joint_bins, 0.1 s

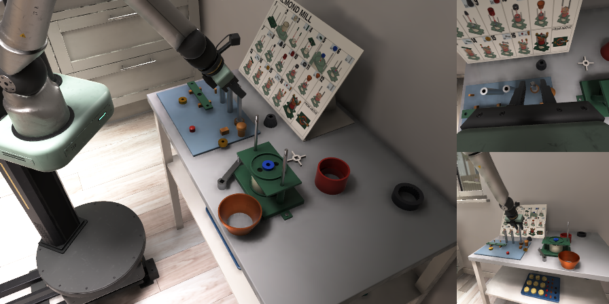R joints -3 26 27 122 63 1 96, 513 275 136, 41 42 -81, 71 -70 0, 30. Torso joints 492. Camera 821 -591 806, -26 66 -71, 93 36 -1

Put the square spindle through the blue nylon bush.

128 128 128 128 128 128 128 0 128
